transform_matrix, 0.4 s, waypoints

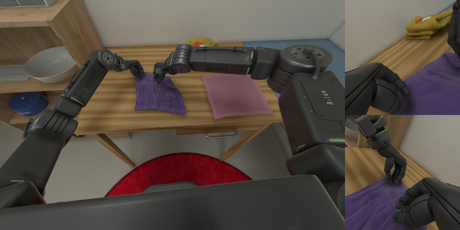R 582 15 838, -3 29 -96, 93 36 8, 6, tips 13 30 104, 18 49 105, 3 49 105, -10 49 102, -23 51 92. L 667 99 797, -7 -35 -94, -89 45 -10, 5, tips 13 -31 104, 17 -48 105, 3 -49 105, -11 -49 102, -23 -51 92. Base. Head -6 57. Camera 122 -7 1262, 54 -5 -84, -10 -100 0
right matrix: -0.367 0.930 -0.033 0.582 0.887 0.360 0.290 0.015 0.282 0.077 -0.956 0.838; gripper: 0.006; thumb: 0.013 0.030 0.104; index: 0.018 0.049 0.105; middle: 0.003 0.049 0.105; ring: -0.010 0.049 0.102; little: -0.023 0.051 0.092
left matrix: -0.457 -0.887 -0.071 0.667 -0.822 0.452 -0.346 0.099 0.339 -0.100 -0.935 0.797; gripper: 0.005; thumb: 0.013 -0.031 0.104; index: 0.017 -0.048 0.105; middle: 0.003 -0.049 0.105; ring: -0.011 -0.049 0.102; little: -0.023 -0.051 0.092
base: 0.000 0.000 0.000
head: -0.100 1.000

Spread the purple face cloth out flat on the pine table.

right matrix: -0.367 0.930 -0.032 0.582 0.887 0.360 0.290 0.015 0.281 0.078 -0.956 0.837; middle: 0.003 0.048 0.106; ring: -0.010 0.050 0.102
left matrix: -0.457 -0.887 -0.071 0.666 -0.825 0.453 -0.338 0.101 0.332 -0.096 -0.938 0.799; gripper: 0.011; thumb: 0.013 -0.028 0.104; index: 0.017 -0.050 0.105; middle: 0.004 -0.052 0.105; ring: -0.011 -0.056 0.104; little: -0.023 -0.053 0.092
head: -0.100 0.998
